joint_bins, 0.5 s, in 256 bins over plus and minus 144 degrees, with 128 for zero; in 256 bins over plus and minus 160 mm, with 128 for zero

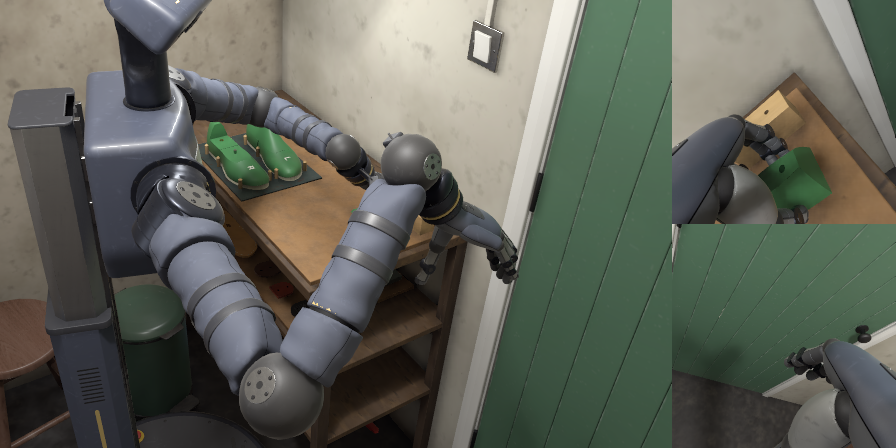R joints 58 76 -19 119 -101 98 -147, 449 -377 321, 0 0 -100, 100 0 0, 96, tips 15 -12 123, 21 106 124, 4 106 125, -13 107 122, -28 104 102. L joints 59 38 -74 114 29 -91 82, 532 137 49, 1 0 -100, -97 -23 -1, 43, tips 15 -19 124, 23 -77 125, 6 -76 125, -10 -42 56, -22 -41 51. Torso joints 713. Base. Camera 42 -1061 925, 25 78 -57, 96 -27 5

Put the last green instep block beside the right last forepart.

128 128 128 128 128 128 128 255 128 128 128 128 128 128 128 128 128 128 128 128 128 128 128 129 142 128 137 135 142 112 75 128 128 128 128 128 128 128 128 128 128 128 128 128 128 128 128 128 128 128
